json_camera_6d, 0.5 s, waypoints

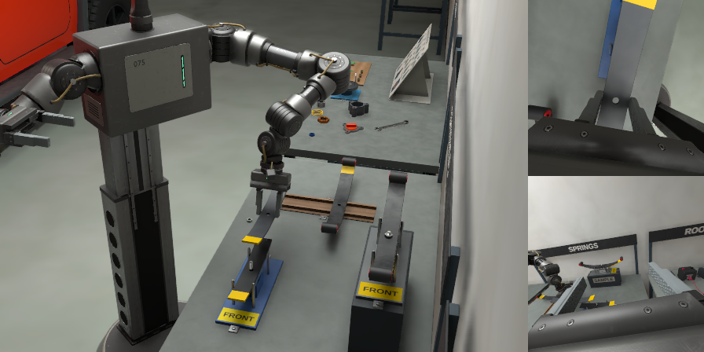R -449 -97 1398, 98 15 -12, -18 42 -89, 110. L 12 106 1899, -8 97 23, -96 -13 24, 46. Camera 1169, 0 -87 -49
{"right": {"position": [-0.449, -0.097, 1.398], "rotation": [0.081, -0.893, -0.443, -0.175, 0.425, -0.888], "gripper": 0.110}, "left": {"position": [0.012, 0.106, 1.899], "rotation": [-0.265, 0.202, -0.943, -0.961, -0.135, 0.242], "gripper": 0.046}}

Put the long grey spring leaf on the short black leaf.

{"right": {"position": [-0.450, -0.098, 1.398], "rotation": [0.079, -0.893, -0.442, -0.176, 0.424, -0.888], "gripper": 0.110}, "left": {"position": [-0.032, 0.182, 1.757], "rotation": [-0.258, 0.196, -0.946, -0.963, -0.130, 0.236], "gripper": 0.036}}
